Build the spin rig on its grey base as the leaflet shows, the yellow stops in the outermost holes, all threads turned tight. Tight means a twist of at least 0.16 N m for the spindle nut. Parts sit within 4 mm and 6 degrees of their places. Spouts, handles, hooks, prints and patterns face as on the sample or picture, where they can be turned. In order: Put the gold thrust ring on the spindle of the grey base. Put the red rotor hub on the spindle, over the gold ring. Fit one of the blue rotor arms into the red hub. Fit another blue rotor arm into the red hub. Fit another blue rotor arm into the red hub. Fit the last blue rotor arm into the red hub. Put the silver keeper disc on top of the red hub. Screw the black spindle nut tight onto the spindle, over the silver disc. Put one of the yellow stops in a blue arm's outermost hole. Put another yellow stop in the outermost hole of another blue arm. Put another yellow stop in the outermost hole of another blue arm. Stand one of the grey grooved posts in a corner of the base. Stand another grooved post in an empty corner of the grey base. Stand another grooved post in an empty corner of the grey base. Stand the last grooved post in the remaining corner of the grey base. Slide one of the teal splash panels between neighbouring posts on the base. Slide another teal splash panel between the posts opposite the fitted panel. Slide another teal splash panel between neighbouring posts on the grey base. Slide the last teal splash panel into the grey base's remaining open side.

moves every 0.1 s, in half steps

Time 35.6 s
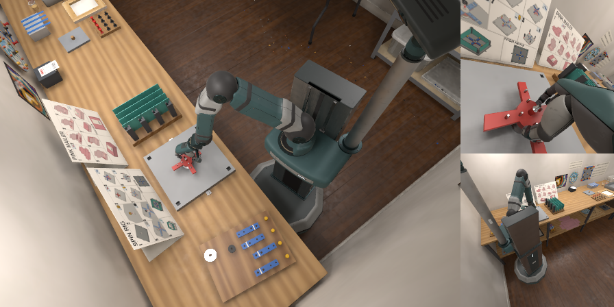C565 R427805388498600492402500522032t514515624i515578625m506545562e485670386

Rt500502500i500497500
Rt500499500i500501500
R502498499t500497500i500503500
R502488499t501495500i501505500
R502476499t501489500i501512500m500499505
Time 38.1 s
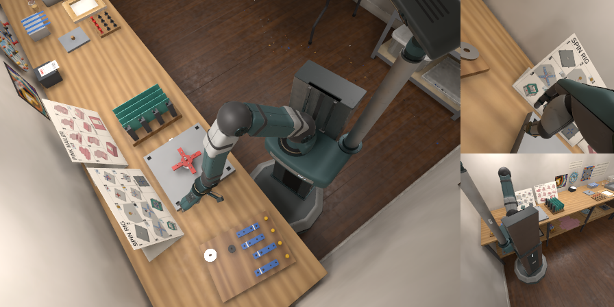C565 R439798323484598509421493439021t515522625i515572626m506543574e495664354

R559510381509452512500
R571510386509452512500
R581510395509452512500
R590510403508452514500
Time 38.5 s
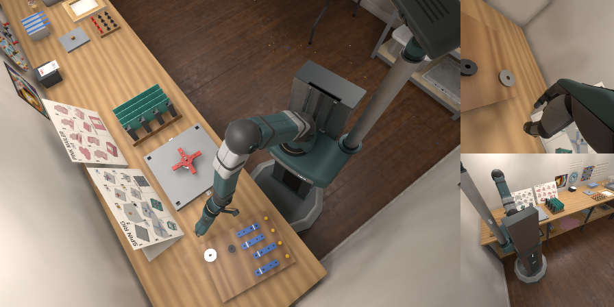C565 R454799301471595509448493415021t515522625i515572626m506543574e501666341

R600510411508452514500
R609512419508452514500
R614512430506454515500
R618512439504454514500
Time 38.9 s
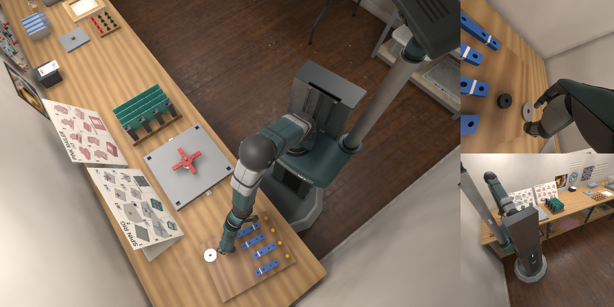C565 R473801286459591503478494403021t515522625i515572626m506543574e510668329

R620510447504454514500
R623510448504454515500
R623510450504454515500
R624510452502454514500
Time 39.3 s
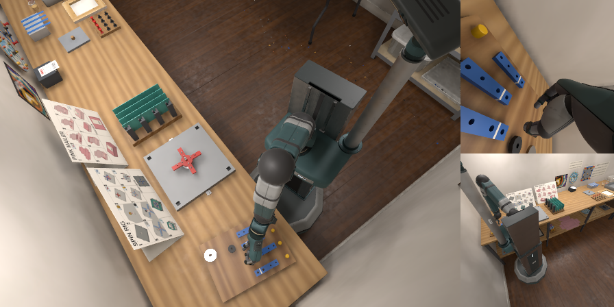C565 R501803274449585488517497402021t515522625i515572626m506543574e522670320

R619510456502454514500
R609512458500458515500
R582518467499470511500
R551522482499482504500
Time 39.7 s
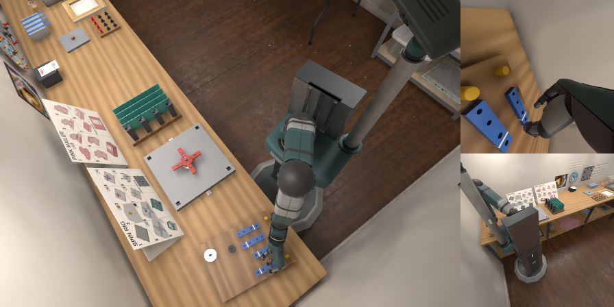C565 R519806267446581475541500409021t515522625i515572626m506543574e535673312

R525514491501492502500
R510504497
hold
hold
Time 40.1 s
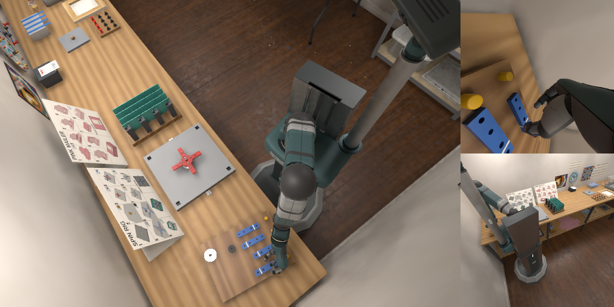C565 R522808266446580474544500410021t515522625i515572626m506543574e536675311

R503512497500498500500
R503524495499498502500
R501532498
R502530499
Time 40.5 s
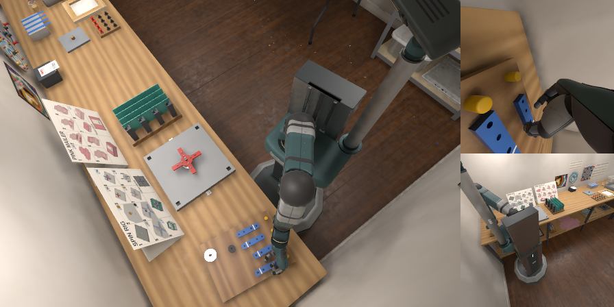C565 R523813265446580473545500411021t515522625i515572626m506543574e536680308

R502524499
R501518502500500500500
R500510500
R500504500
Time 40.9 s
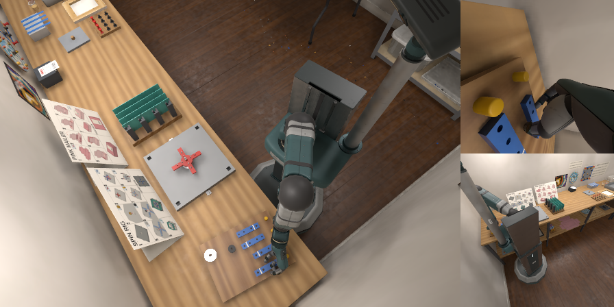C565 R523816265446580472545500411021t515522625i515572626m506543574e536683306

Rt501505500i500494500
hold
Rt501505500i500493500
Rt501506500i501492500
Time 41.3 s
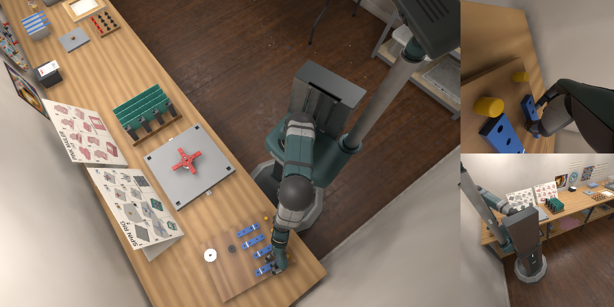C565 R523816265446580472545500411014t514526625i515567626m506543574e536684305

Rt501506500i501492500
Rt501506499i501491499
Rt501503499i501493498
Rt501509497i502487496m500500498
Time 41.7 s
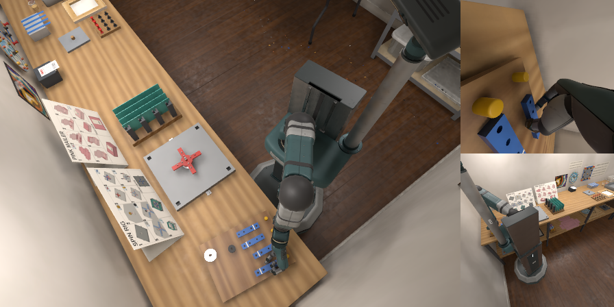C565 R523816265446579472545499411010t515528625i515564627m506543574e536684305

Rt502516495i503482493m500500497
Rt502518494i503481493m500500497
Rm500500497
Rt502517495m500500497
Rm500500497
hold
Rm500500497
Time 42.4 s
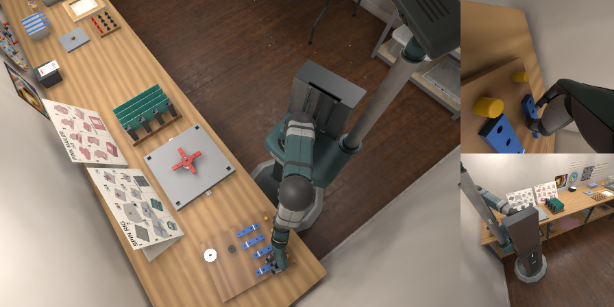C565 R523816265446579472545499411009t515529624i515562626m507544568e536684305

R498500501
R498492501m500500497
R498482501
R500470500t501513497i502487496m500500497
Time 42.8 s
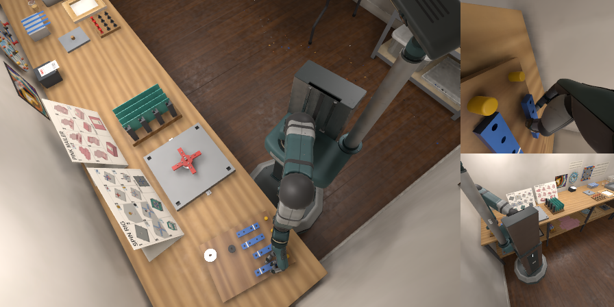C565 R523814265446580472545500411009t515529624i515562626m507544565e536682306

R501466502t501508498i502491498m500501498
R501466502
R500468500t501509498
R500482500
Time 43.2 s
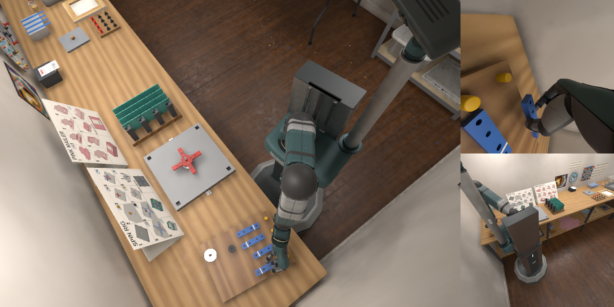C565 R523806265446580472545500411010t515528624i516563626m507545563e537675311

hold
hold
R498478499
R494452502
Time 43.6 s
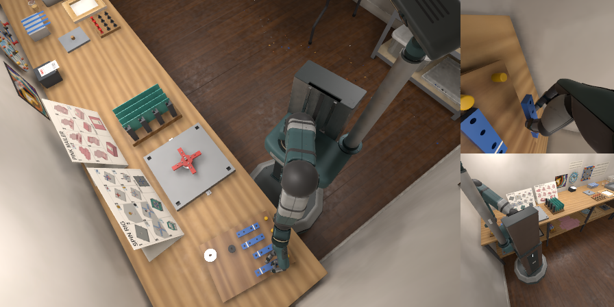C565 R523803265446580472545500411010t515528624i516563626m507545563e537673312

R480428510500506500500
R459414515500510500500
R428430526500518500500
R404456534500526500500t502510498i501490497
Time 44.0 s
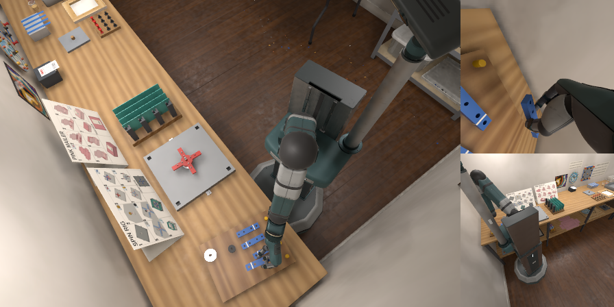C565 R514789268444579477538500408010t515528624i516563626m507545563e535659326

R390480538500528500500t502512497i501488496
R383494542501530502500t501513497i501486496
R381500544499530502500t501515496i502485495
R380500545499530502500t502517495i503484494
